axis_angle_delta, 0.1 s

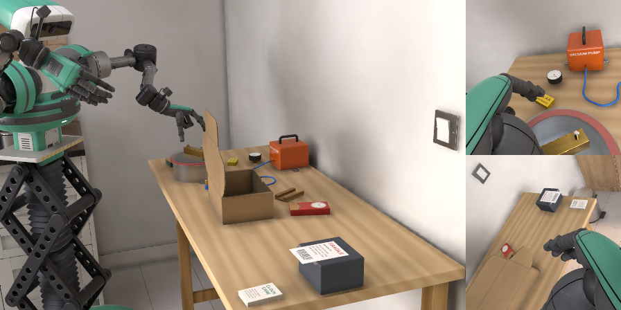R 439 -350 456, 36 82 -45, 77 -53 -35, 96, tips 15 -12 123, 21 106 124, 4 106 125, -13 107 122, -28 104 102. L 461 243 164, 42 -7 -90, -47 -87 -16, 96, tips 15 12 123, 23 -103 125, 6 -105 126, -10 -40 71, -21 -39 64. Base. Camera 1157 -1575 659, -28 92 -29, 96 28 -4

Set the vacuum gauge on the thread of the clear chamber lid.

right position: 0.0 0.0 0.0
left position: 0.0 0.0 0.0; thumb: 0.0 0.1 0.0; index: 0.0 -0.3 -0.1; middle: 0.0 -0.1 0.0; ring: 0.0 0.0 -0.5; little: 0.0 0.0 -0.4
